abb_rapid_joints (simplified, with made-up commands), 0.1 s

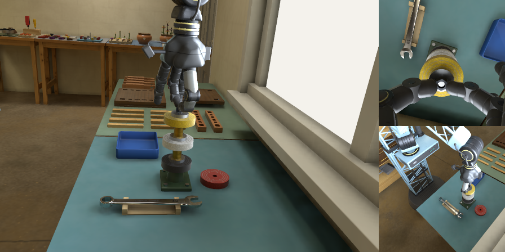R joints 25 28 33 102 -17 55 -91, 700 1 213, 0 0 -100, -26 96 0, 12, tips 0 -19 158, 30 95 176, 0 16 160, -30 94 176. Torso joints 472. Camera 617 -749 441, 14 93 -34, 99 -12 8
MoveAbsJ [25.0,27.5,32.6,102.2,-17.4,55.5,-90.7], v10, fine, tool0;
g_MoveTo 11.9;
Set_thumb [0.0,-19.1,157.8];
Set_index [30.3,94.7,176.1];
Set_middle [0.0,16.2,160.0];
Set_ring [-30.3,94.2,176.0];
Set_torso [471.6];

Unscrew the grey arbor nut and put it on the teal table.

MoveAbsJ [29.6,29.3,39.1,102.1,-21.6,56.5,-111.7], v300, fine, tool0;
g_MoveTo 0.0;
Set_thumb [0.0,-14.3,155.6];
Set_index [30.3,94.3,176.3];
Set_middle [0.0,8.4,156.1];
Set_ring [-30.3,94.3,175.9];
